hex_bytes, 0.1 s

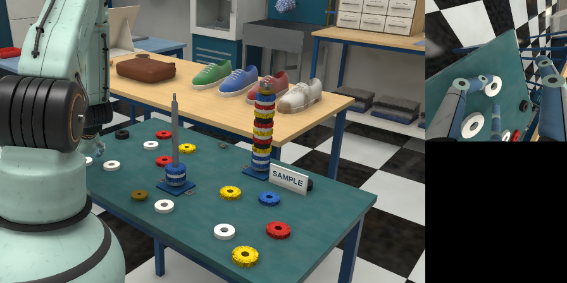R -402 571 1153, -42 75 51, 19 -48 86, 94, tips 0 -15 146, 71 41 147, -58 34 147. Base. Camera 612, 1 41 91, 100 -2 0

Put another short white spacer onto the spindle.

82380D825800800800573800800800800800800800800800800800800
